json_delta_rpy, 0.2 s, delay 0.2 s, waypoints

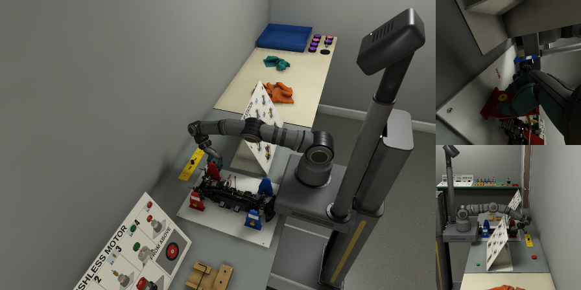R 496 56 49, -5 48 -88, -100 1 5, 16, tips 12 20 104, 13 60 105, 5 37 58. Base. Camera 68 870 1066, 32 -66 -68, -92 -39 -6

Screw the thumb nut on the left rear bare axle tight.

{"arm": {"position": {"x": -2.4, "y": 3.3, "z": -0.2}, "rotation": {"roll": -1.9, "pitch": -14.9, "yaw": 0.2}, "thumb": {"thumb_x": 0.2, "thumb_y": -0.2, "thumb_z": 0.0}, "index": {"index_x": 0.0, "index_y": -0.5, "index_z": -0.6}, "middle": {"middle_x": 0.0, "middle_y": -0.3, "middle_z": 3.8}}, "base": {"forward": 0.4, "left": 0.7, "turn_left": 0.0}}
